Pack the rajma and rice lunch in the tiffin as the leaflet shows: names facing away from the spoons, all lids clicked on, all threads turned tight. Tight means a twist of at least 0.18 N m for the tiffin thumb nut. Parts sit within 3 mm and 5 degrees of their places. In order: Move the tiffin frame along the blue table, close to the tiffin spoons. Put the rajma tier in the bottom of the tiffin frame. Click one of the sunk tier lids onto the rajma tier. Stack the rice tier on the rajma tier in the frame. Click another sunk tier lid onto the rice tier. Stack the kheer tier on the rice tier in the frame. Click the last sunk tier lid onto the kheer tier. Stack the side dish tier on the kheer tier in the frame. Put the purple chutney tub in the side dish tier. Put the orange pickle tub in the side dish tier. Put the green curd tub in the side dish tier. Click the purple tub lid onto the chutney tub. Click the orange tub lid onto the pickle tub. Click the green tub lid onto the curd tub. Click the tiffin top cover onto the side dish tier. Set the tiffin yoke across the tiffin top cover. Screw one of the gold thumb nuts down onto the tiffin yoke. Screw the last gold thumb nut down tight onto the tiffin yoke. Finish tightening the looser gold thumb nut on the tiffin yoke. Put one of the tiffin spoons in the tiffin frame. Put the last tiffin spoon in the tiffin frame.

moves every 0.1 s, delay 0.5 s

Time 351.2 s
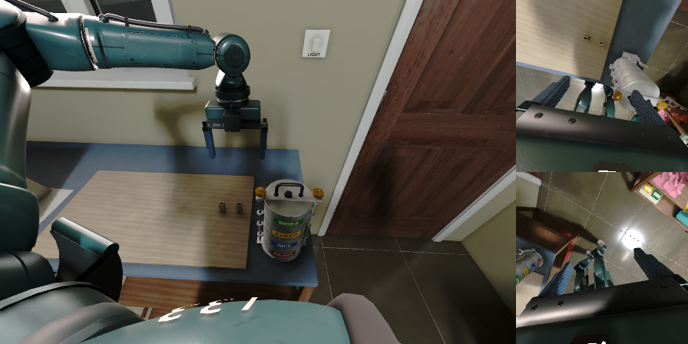C543 R611562251499600499563500422110e627541186 L484575347500600494600500497110e414513321 E523543

L499500484
L500500493
hold
hold
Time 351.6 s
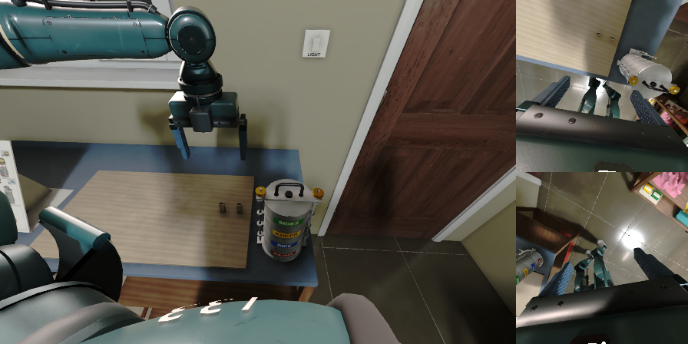C543 R612562251499600499563500422110e627541186 L476569333500600501600500497110e403513314 E523543

hold
hold
hold
hold
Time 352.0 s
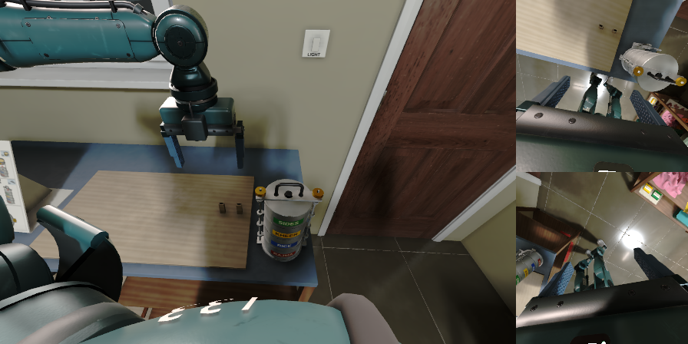C543 R611562251499600499563500422110e627541186 L476569329500600501600500497110e402513313 E523543

hold
hold
hold
hold
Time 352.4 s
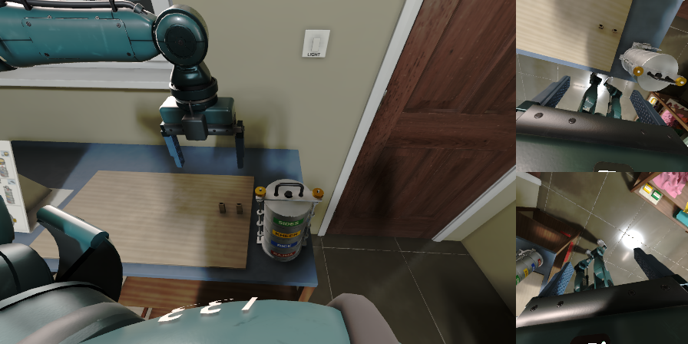C543 R612562251499600499563500422110e627541186 L476569329500600500600500497110e402513313 E523543

hold
hold
hold
hold
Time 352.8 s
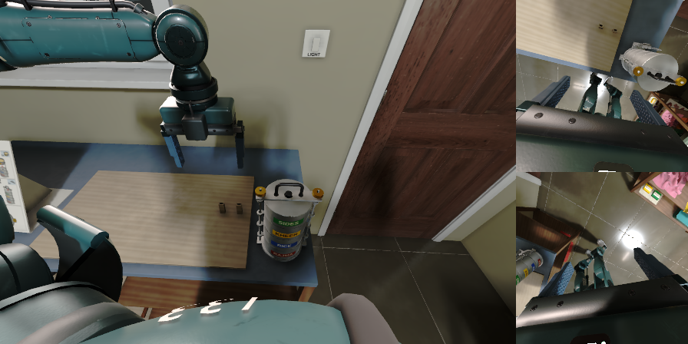C543 R612562251499600499563500422110e627541186 L476569329500600500600500497110e402513313 E523543

done
